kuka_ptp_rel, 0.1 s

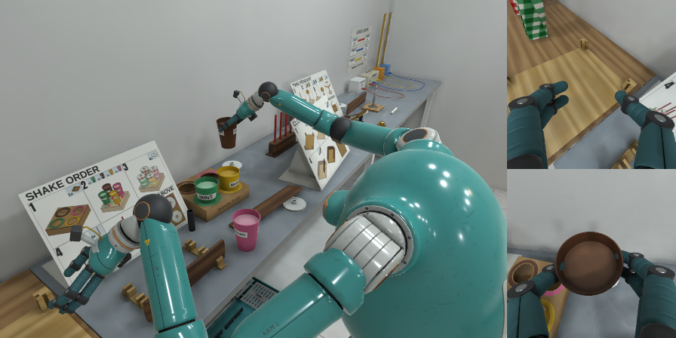R joints 77 46 -27 68 -132 70 -75, 757 -273 227, 74 10 -67, 15 -99 2, 71, tips 0 -47 146, 12 42 147, -12 41 146. L joints 34 57 9 115 16 -108 144, 496 541 202, 50 61 -61, 77 -63 1, 69, tips 0 44 146, 12 -42 147, -12 -42 147. Torso joints 466. Base. Camera -80 709 722, 52 -71 -48, -81 -59 0

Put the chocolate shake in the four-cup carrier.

R: PTP_REL {A1 -0.06, A2 -1.23, A3 -0.69, A4 -0.89, A5 0.47, A6 -1.29, A7 -1.30}
R: GRIP(56.3)
L: GRIP(69.5)
